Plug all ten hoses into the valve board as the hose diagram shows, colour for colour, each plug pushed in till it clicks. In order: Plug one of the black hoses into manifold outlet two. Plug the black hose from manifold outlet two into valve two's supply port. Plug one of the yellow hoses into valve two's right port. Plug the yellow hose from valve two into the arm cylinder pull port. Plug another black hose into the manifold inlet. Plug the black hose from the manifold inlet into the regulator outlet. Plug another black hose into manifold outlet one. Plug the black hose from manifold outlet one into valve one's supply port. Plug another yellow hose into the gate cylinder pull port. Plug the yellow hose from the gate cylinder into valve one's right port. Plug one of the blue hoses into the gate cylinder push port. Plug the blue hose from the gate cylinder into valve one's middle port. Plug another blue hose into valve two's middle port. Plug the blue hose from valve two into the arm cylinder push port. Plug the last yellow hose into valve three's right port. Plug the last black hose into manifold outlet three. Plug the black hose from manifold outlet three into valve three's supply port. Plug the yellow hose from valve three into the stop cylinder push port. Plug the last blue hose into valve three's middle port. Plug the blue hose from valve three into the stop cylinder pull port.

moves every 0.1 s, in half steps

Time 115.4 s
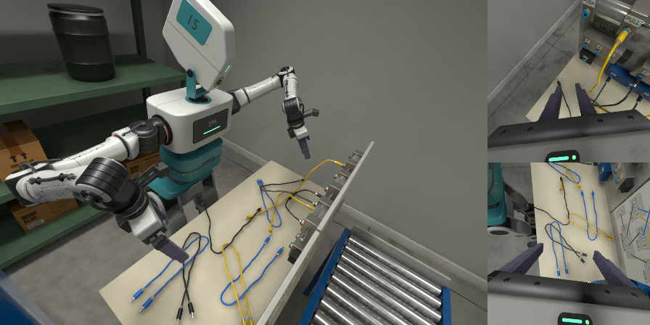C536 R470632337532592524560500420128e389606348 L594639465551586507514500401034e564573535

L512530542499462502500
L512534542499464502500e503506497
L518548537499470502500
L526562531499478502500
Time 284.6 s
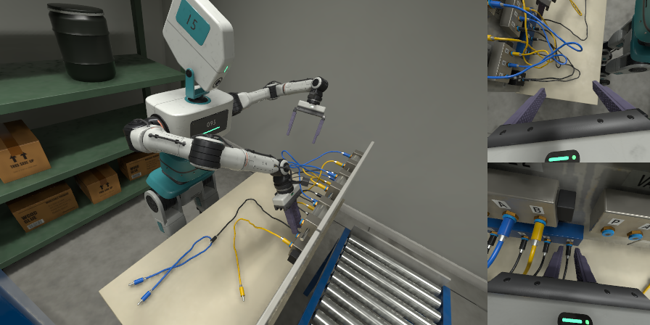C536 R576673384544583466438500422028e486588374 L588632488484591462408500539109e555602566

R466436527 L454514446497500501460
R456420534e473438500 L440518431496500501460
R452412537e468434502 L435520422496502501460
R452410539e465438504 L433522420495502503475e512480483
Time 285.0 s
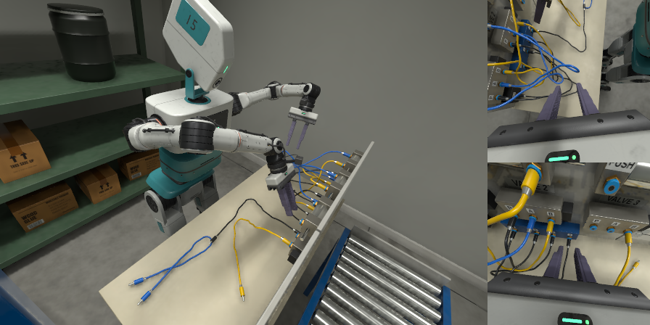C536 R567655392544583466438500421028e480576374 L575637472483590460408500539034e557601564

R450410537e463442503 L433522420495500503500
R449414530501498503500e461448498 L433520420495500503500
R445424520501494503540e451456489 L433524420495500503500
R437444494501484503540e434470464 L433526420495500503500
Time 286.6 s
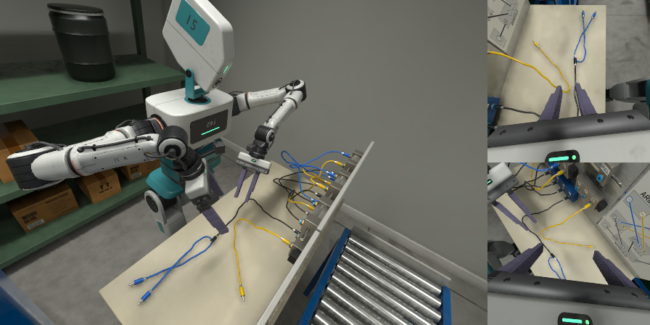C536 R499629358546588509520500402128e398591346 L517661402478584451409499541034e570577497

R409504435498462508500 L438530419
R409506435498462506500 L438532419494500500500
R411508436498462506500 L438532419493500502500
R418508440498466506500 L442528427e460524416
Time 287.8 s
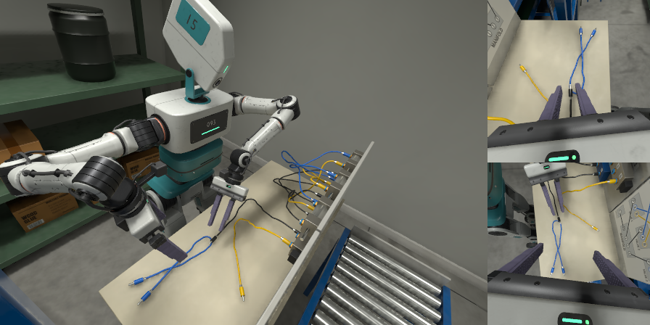C536 R470631337533591523559499419128e385601351 L496672377476582447409500541034e557585464

R500500500 L500502500498500499488
L501510498495502503500
L501518498492504504500
L500514500493502502500
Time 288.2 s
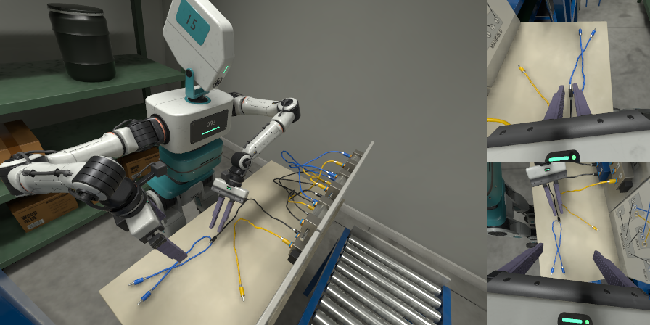C536 R470631337534591523559499419128e385601351 L496674376474579445410500543022e559587464

L500510500495502503500
L499528497489506507500
L499552496480508508500
L501558498483506507500
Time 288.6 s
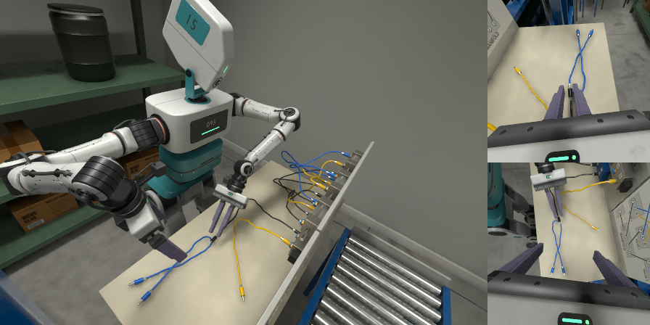C536 R470632337534591523559499419128e385601351 L496682376468572439411500547022e563598467

L500550500492504506500
L500534500
L500522500
L501510498
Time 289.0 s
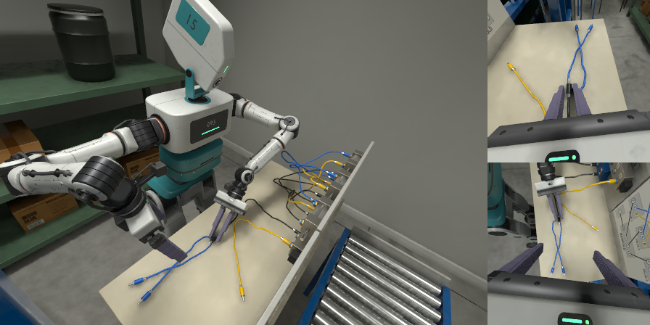C536 R470631337534591523559499419128e385601351 L496689376466570437412500548022e565608468

hold
hold
hold
L500502500498500499478
hold
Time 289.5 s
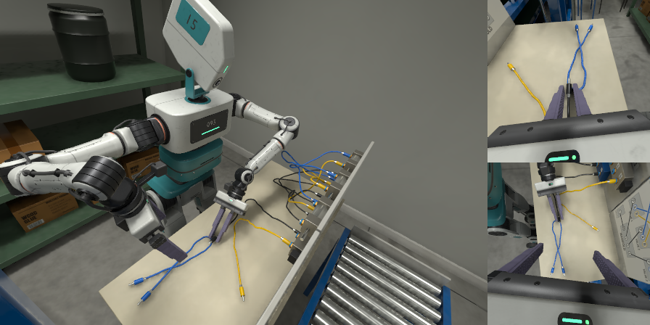C536 R470631337534591523559499419128e385601351 L496689376466570437412500548022e565609468

hold
hold
hold
hold
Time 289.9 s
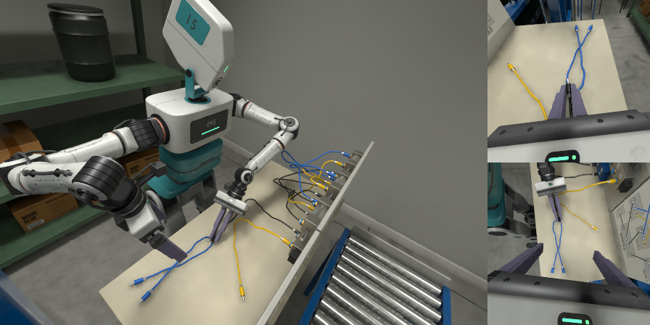C536 R470631337534591523559499419128e385601351 L496689376466569437412500548012e565609468

L502496501
L500488500
L498468499
L498446499e496440499
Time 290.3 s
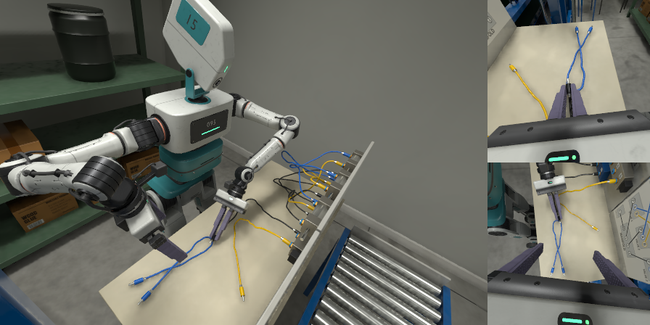C536 R470632337534591524559499419128e385601351 L496686376466570437412500548012e565606469

L499444502e492436498
L499462502e494454500
L498480499e497478501
Le498494499
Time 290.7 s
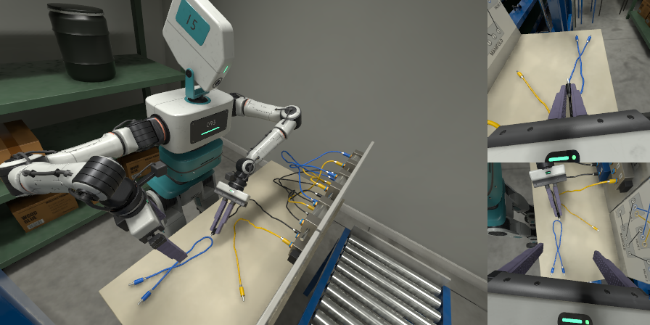C536 R470632337534591523559499419128e385601351 L496677376466570437412500548012e564596469

hold
hold
L502498501
L506496500502498501500
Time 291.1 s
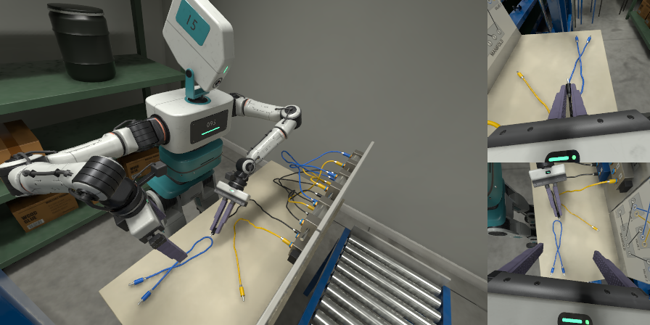C536 R470631337534591523559499419128e385601351 L496676376466570437412500547012e564596469

L512490502503492499500
L526480504503480499500
L551464506504464499500
L570452510507450498500
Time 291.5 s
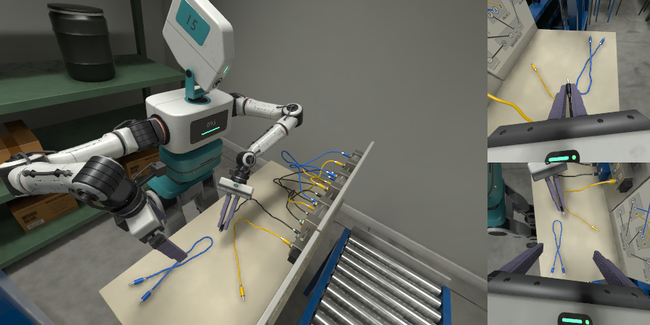C536 R470631337534591524559499419128e385601351 L505670377480572434404499528012e566595472

L580444511508442496500
L587442511509438499500
L591446512509436499500
L590450514508436501500e482454496
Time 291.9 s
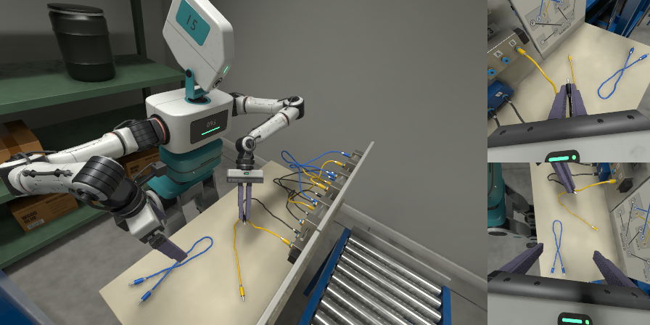C536 R470631337534591523559499419128e385601351 L524658380512576436402500482012e566588476

L590452514508436501500
L589454516510436503500
L587458515510436503500
L587470511508440502500
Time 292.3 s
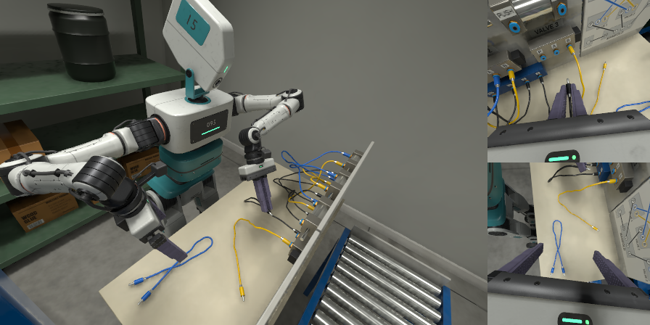C536 R470631337534591523559499419128e385601351 L543649384537580454422500438012e563580475

L584484500505450504500e486488485
L578502485503466503500
L571516468502482501500
L557522466500492500500
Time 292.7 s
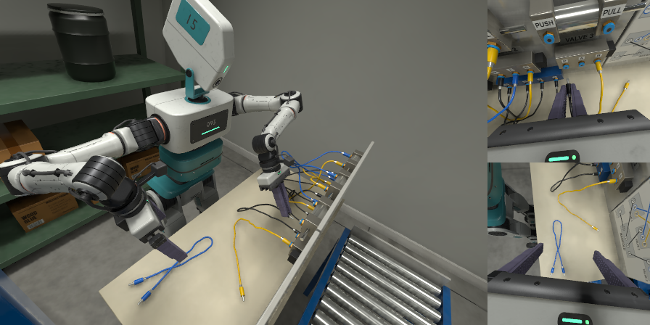C536 R470632337534591523559499419128e385601351 L560650379545583466438501422012e561581471

L536516474
L517508487
L506502496
hold
L500500500
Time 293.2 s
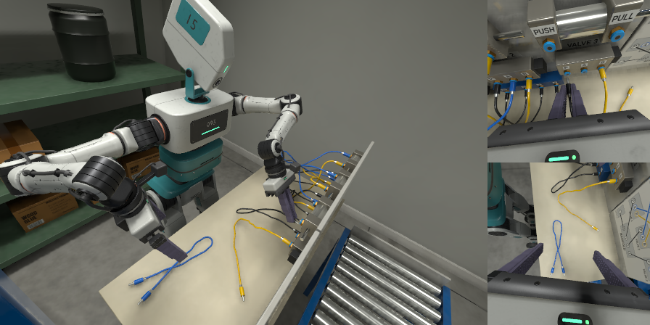C536 R470631337534591523559499419128e385601351 L564652377545582465438500421012e561584469

hold
L503500499
L506500494
L509500490
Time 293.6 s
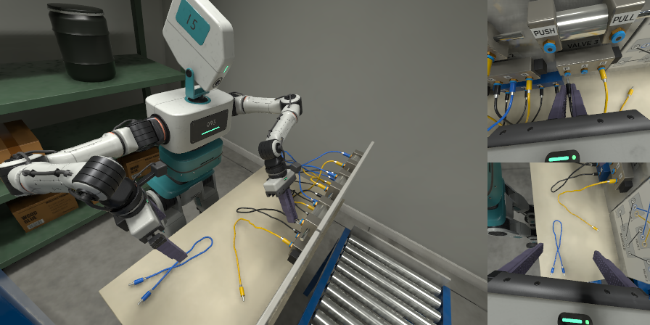C536 R470631337534591523559499419128e385601351 L565652376545582465438500421012e561585469

L507500492
L506500494
L509500492
L513500492
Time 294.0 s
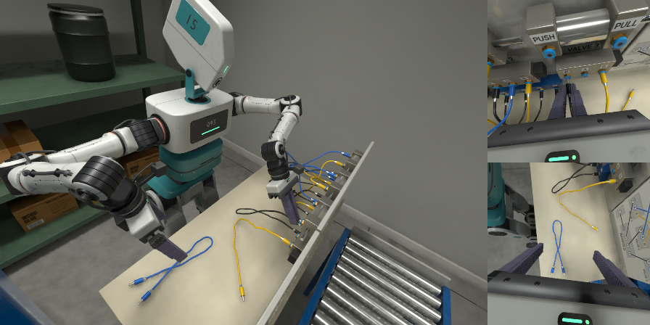C536 R470631337534591523559499419128e385601351 L566652375545582465438500422012e561585468

L514498490
L514496490
L511496491
hold
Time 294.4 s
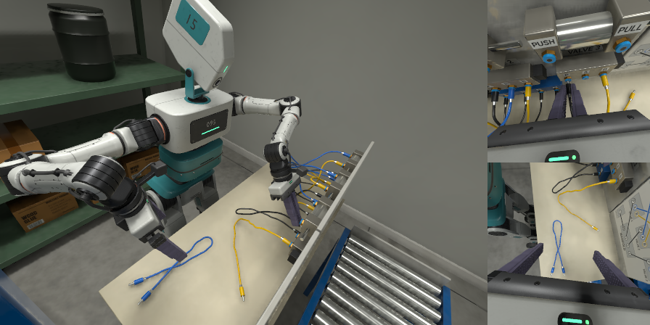C536 R470631337534591523559499419128e385601351 L568652373544583466438500422012e561586468

hold
hold
L512496489
L519498485497500497500e496498494
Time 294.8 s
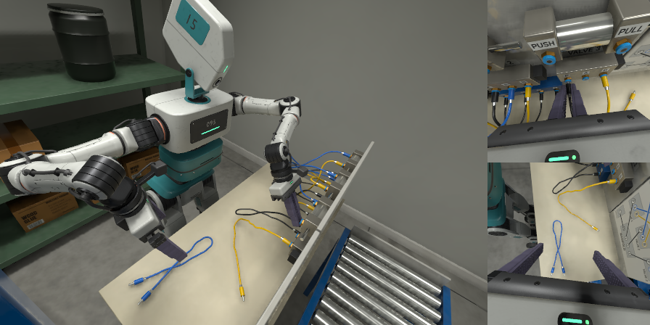C536 R469631337534591523559499419128e385601351 L568652373544583466438501421012e560586467

L523498482494500494500
L525500481492500491500
L524500483492500491500
hold
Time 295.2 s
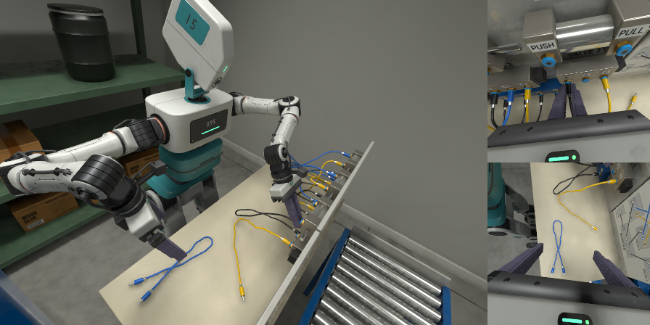C536 R469631337534591523559499419128e385601351 L569652372546581465438501421012e560586467

L519496487501500503500
L517494487506500508500
L514496490
L510496495495502496500
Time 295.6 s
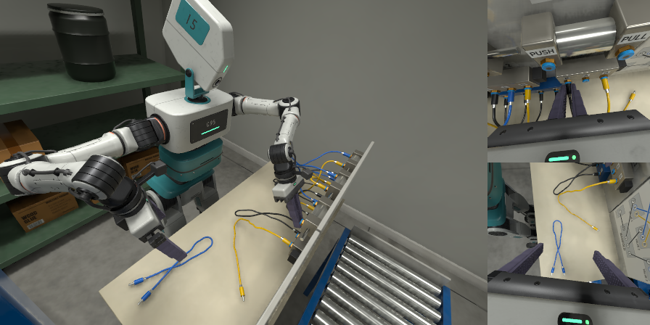C536 R469631337534591523559499419128e385601351 L569652372542585468438501421012e559587466

L510496495494502494500
L508496494
hold
hold
R501502498502500501500 L504496499
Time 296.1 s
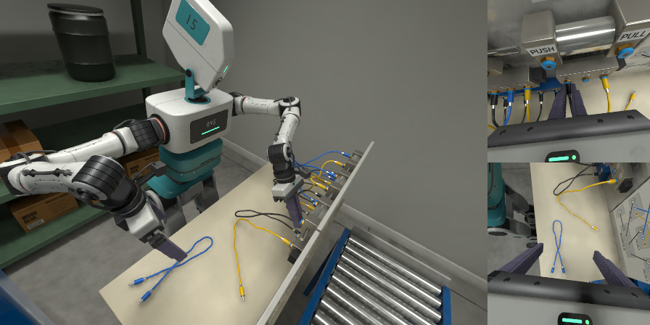C536 R470631337534591524559499419128e385601351 L569652372543584467438501422012e560586467

L499496502497498497516
hold
hold
hold
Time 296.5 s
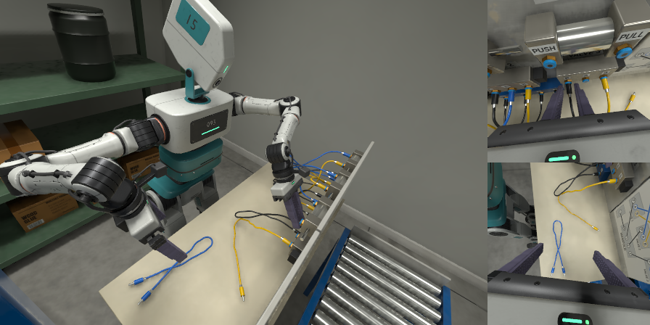C536 R470632337533591524559500419128e385601350 L569652372544583466438500421028e560586467

R502500501500500500460 L499500502
R506502500500504500460 L497494503
R513504500500512500460 L492482506
R526512498502526501460 L482462515500502500500
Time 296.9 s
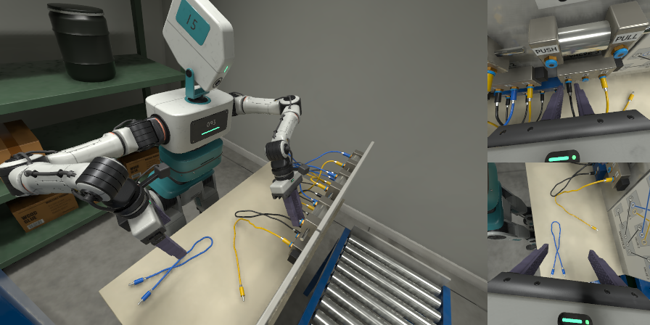C536 R472632337535591522553500415092e385601350 L568649373544583466438500421028e560585468

R539520496503542499460 L474444528e499460523
R551526497501552498460 L478434543502506501500
R558528497499558497460 L484434558501512503540
R560530496499562496474 L498440573503520503540
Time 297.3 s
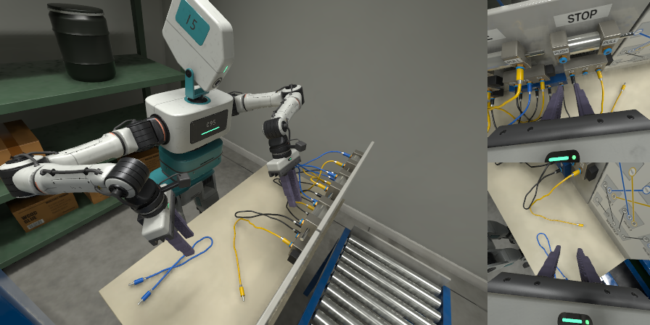C536 R483638336542591506515500401034e386601350 L563635384541583463433500426028e562577477

R560532496501562496500 L511450583503526503540
R558534495499562496500 L518460588503528503540e536494612
R558536495499562496500e538476485 L523470591505530504540
R558536497499562496500 L525482594505532504540
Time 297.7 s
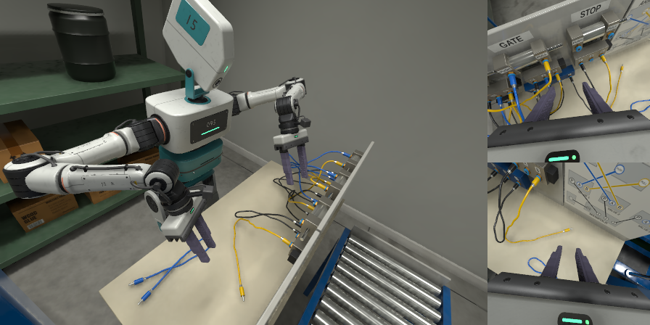C536 R496646335543589486468500405034e392598347 L567626404530585457418500443080e570575501

R556536495499562497500 L528494597505532504540
R556540497499562497500 L530504598506532502537
R556542497497562497500 L529508600506534502500
R554544496497564497500 L529508600506534502500
